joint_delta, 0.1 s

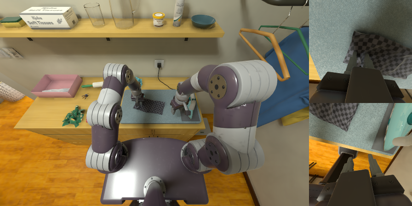R joints -9 -3 34 117 0 32 -16, 336 -145 1078, 1 0 -100, 43 -90 0, 46. L joints -8 46 18 90 0 26 3, 480 129 929, 0 0 -100, -8 -100 0, 24. Torso joints 811. Base. Head 0 57. Camera 12 0 1673, 54 0 -84, 0 -100 0

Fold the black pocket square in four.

L500500500501500498500500 B500500500
